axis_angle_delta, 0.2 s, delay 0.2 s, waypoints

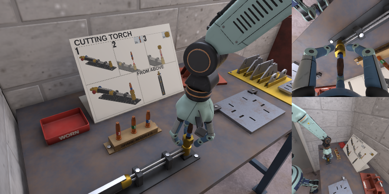R 317 174 81, 0 0 -100, 80 61 0, 36, tips 0 -26 146, 23 13 147, -22 13 146. Base. Camera -10 422 497, 77 -28 -58, -32 -95 2

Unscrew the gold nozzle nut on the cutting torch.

position: 0.1 0.0 0.0; rotation: 0.02 0.01 -1.00 27.5; gripper: 3.5; thumb: 0.0 0.1 0.0; index: 0.0 0.0 0.0; middle: 0.1 -0.1 0.0
base: -0.1 0.0 0.0
